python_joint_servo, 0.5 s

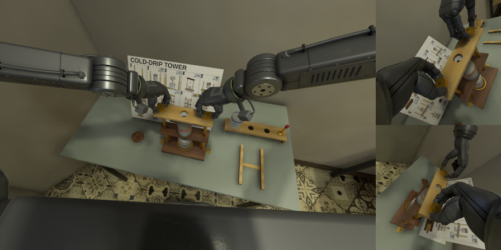R joints 120 39 -130 127 88 -25 15, 403 -45 282, 1 -1 -100, 32 95 -1, 20, tips 12 23 104, 20 56 105, 5 56 105, -8 34 51, -17 33 46. L joints 116 52 -125 133 60 -43 57, 429 109 283, -1 0 -100, -79 62 1, 20, tips 14 -24 104, 19 -56 105, 5 -57 105, -8 -34 51, -17 -33 46. Torso joints 766. Base. Head 3 59. Camera 121 4 681, 52 3 -85, 5 -100 0
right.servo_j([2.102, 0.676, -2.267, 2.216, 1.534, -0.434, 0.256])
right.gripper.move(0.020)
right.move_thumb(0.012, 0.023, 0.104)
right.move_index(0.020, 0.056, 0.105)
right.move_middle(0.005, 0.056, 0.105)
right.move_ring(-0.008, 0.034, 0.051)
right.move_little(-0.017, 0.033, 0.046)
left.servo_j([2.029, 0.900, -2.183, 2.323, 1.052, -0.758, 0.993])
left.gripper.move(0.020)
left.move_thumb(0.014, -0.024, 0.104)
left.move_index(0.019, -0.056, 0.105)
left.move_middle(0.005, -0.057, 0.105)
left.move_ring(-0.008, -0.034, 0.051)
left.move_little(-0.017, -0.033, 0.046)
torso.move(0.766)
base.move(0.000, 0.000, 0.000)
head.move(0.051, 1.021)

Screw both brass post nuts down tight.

right.servo_j([2.007, 0.717, -2.145, 2.310, 1.092, -0.656, 0.901])
right.gripper.move(0.006)
right.move_thumb(0.015, 0.040, 0.099)
right.move_index(0.019, 0.048, 0.103)
right.move_middle(0.005, 0.048, 0.102)
right.move_ring(-0.009, 0.034, 0.048)
right.move_little(-0.018, 0.034, 0.043)
left.servo_j([2.069, 0.913, -2.243, 2.237, 1.387, -0.570, 0.419])
left.gripper.move(0.005)
left.move_thumb(0.013, -0.038, 0.100)
left.move_index(0.019, -0.049, 0.103)
left.move_middle(0.005, -0.048, 0.102)
left.move_ring(-0.008, -0.035, 0.048)
left.move_little(-0.018, -0.034, 0.044)
torso.move(0.767)
